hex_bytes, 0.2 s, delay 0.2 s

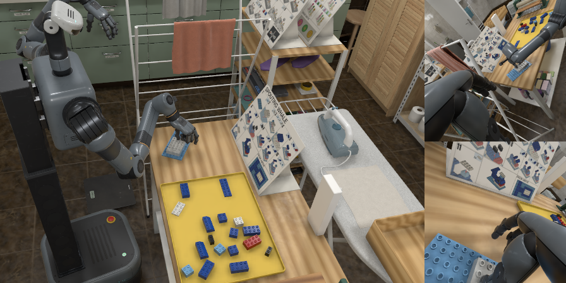R -30 1285 1381, 1 100 1, 91 0 -41, 43, tips 15 7 123, 27 88 125, 6 44 75, -13 40 66. L -438 925 1670, 1 100 0, -93 1 38, 96, tips 17 13 122, 29 -106 123, 6 -107 125, -18 -107 121. Base. Camera 2129, 5 68 73, 100 -7 0

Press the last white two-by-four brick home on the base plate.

80481B77C8008008007F080C7E97FA800800800800800800800800800800800800800800800000800800800800800800800800800800800800800800800
